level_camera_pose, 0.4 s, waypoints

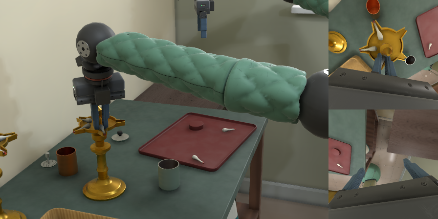R 129 378 1718, 0 100 0, -3 0 100, 110. L -168 437 1009, -7 98 16, 94 0 35, 11. Camera 1457, -1 37 93, 100 4 0
R532595680500600500497500600110 L458609502493598516594500535011

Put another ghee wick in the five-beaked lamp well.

L458609502494598516594500535026
